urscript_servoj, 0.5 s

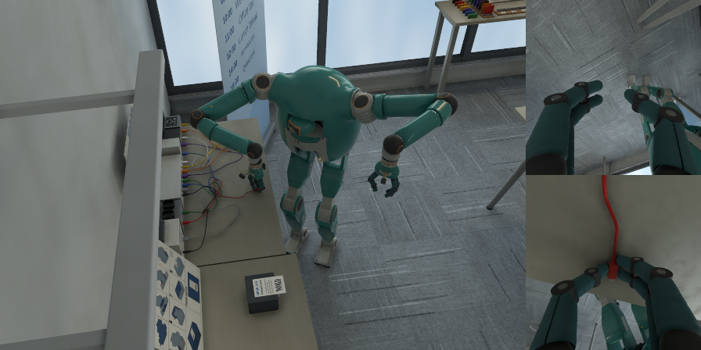R joints 77 60 -76 128 70 -82 -151, 340 -155 767, -4 -2 -100, -54 -84 4, 11, tips 0 -16 145, 12 13 147, -12 13 147. L joints 83 115 -61 122 -69 82 -60, 361 405 985, 1 -5 -100, 1 -100 5, 30, tips 0 24 145, 12 -23 146, -12 -23 146. Torso joints 433. Base. Camera 1700 591 2312, -64 -34 -69, -42 90 -5
servoj([1.3484, 1.0449, -1.3293, 2.2340, 1.2257, -1.4340, -2.6316]) # right
rq_move(232) # right
set_thumb([0.000, -0.016, 0.145]) # right
set_index([0.012, 0.013, 0.147]) # right
set_middle([-0.012, 0.013, 0.147]) # right
servoj([1.4563, 2.0006, -1.0623, 2.1233, -1.2011, 1.4263, -1.0425]) # left
rq_move(194) # left
set_thumb([0.000, 0.024, 0.145]) # left
set_index([0.012, -0.023, 0.146]) # left
set_middle([-0.012, -0.023, 0.146]) # left
set_torso([0.433])
set_base([0.000, 0.000, 0.0000])

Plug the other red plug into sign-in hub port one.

servoj([1.3462, 1.0422, -1.3355, 2.2339, 1.2224, -1.4394, -2.6283]) # right
rq_move(255) # right
set_thumb([0.000, -0.005, 0.142]) # right
set_index([0.012, 0.004, 0.144]) # right
set_middle([-0.012, 0.004, 0.144]) # right
servoj([1.4576, 2.0006, -1.0609, 2.1235, -1.2006, 1.4279, -1.0415]) # left
set_middle([-0.012, -0.024, 0.146]) # left
set_base([0.000, 0.000, -0.0002])
